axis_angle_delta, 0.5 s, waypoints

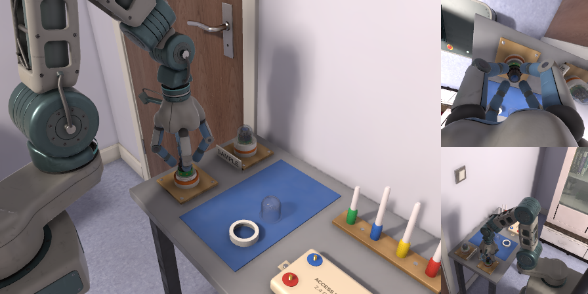R 465 57 76, 0 0 -100, 89 -46 0, 36, tips 0 -28 157, 28 0 158, 0 27 157, -28 0 157. Camera 75 -551 591, 52 64 -56, 75 -66 -4

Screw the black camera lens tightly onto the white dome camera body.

position: 0.0 0.0 0.0; rotation: 0.00 0.01 1.00 46.2; gripper: 2.4; thumb: 0.0 0.7 0.0; index: -0.8 0.0 0.0; middle: 0.0 -0.6 0.0; ring: 0.7 0.0 0.0
